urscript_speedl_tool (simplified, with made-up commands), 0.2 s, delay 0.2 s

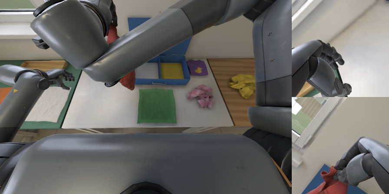R -130 173 357, -1 77 64, -1 -64 77, 0, tips 16 37 124, 24 50 125, 6 51 126, -13 47 121. L -451 473 331, -1 100 0, 1 0 -100, 45, tips 17 -16 124, 26 -78 125, 6 -77 125, -15 -78 121. Base. Head 0 63. Camera 625, 0 89 45, 100 0 0

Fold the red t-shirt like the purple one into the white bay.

right: speedl(in_tool([0.000, 0.000, 0.000, 0.00, 0.00, 0.00]), a=5)
right: rq_move(255)
right: set_thumb([0.000, 0.000, 0.000])
right: set_index([0.000, 0.000, 0.000])
right: set_middle([0.000, 0.000, 0.000])
right: set_ring([0.000, 0.000, 0.000])
left: speedl(in_tool([0.000, 0.000, 0.000, 0.00, 0.00, 0.00]), a=5)
left: rq_move(134)
left: set_thumb([0.000, 0.000, 0.000])
left: set_index([0.000, 0.000, 0.000])
left: set_middle([0.000, 0.000, 0.000])
left: set_ring([0.000, 0.000, 0.000])
set_base([0.000, 0.000, 0.00])
set_head([0.00, 0.00])
